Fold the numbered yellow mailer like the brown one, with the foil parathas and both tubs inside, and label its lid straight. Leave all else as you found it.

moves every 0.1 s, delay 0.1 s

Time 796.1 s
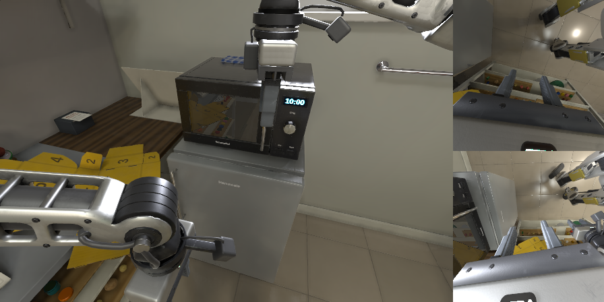C536 R521542335500600500491500400050e588506313 L482601284500600500475500403049e413528269 E475536

hold
hold
hold
B501500501
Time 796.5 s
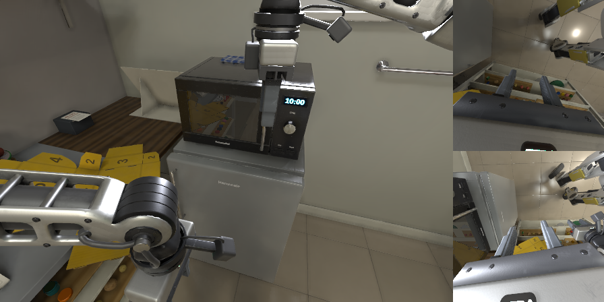C536 R522542335500600500491500400050e588506313 L482601284500600500475500403049e413528269 E475536

B506500505
B516500512
B529501522
B540501531
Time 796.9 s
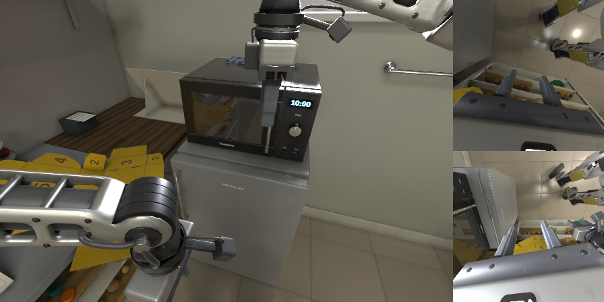C536 R521542335500600501491501400050e589506311 L482601284500600500475500403049e414528269 E475536

B549501538
R498500501 B556502543
L499500500 B562503547
B565503550
